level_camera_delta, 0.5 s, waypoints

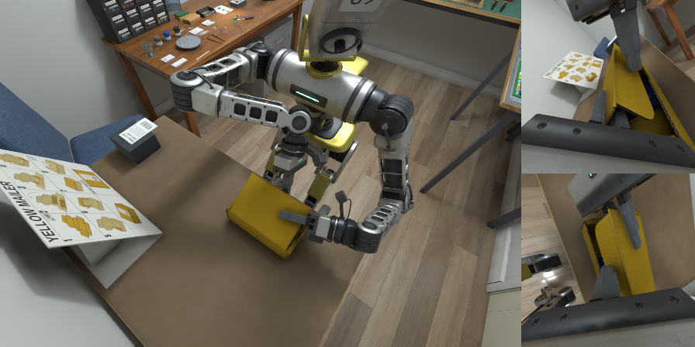R 77 580 335, -10 88 -46, -59 -42 -69, 0. L 69 588 264, -92 17 36, 32 85 42, 10. Base. Camera 691, 1 83 56, 100 -1 0

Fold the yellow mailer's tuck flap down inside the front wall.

R500522500501498500501 L504510506487501510491 B500500500
